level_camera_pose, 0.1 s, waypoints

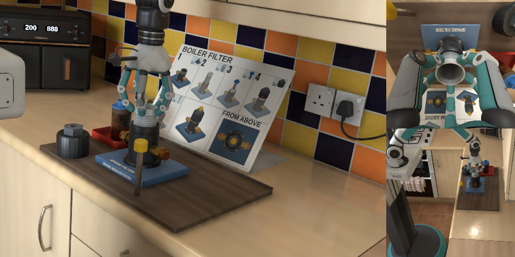R -79 305 1089, 0 100 0, 15 0 99, 50, tips 0 -32 146, 29 -9 146, 19 26 146, -20 28 146, -32 -11 146. Base. Camera 477, 3 30 95, 99 -11 0
R480576522500600500515500599050t500500500i500500500m500500500r500500500l500500500 B500500500

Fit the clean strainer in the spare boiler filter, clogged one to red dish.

R480582522500600500515500599035t500513495i481505492m490486493r510483492l519506492
